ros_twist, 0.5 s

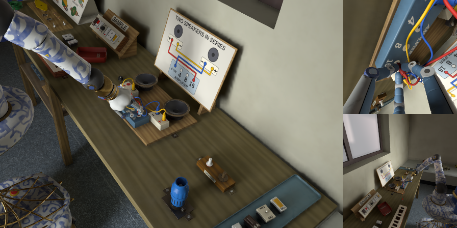R 427 -395 68, 58 -26 -77, 73 -25 63, 8, tips 0 -11 146, 12 5 145, -12 5 145. Base. Camera -258 -992 850, 64 41 -65, 59 -80 8

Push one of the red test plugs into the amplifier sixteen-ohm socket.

twist: {linear: {x: 0.008, y: 0.000, z: 0.020}, angular: {x: 0.21, y: 0.46, z: 0.00}}
gripper: {position: 0.018}
thumb: {thumb_x: 0.000, thumb_y: -0.012, thumb_z: 0.000}
index: {index_x: 0.019, index_y: 0.009, index_z: 0.004}
middle: {middle_x: -0.019, middle_y: 0.010, middle_z: 0.004}
cmd_vel: {linear: {x: 0.000, y: 0.000}, angular: {z: 0.000}}
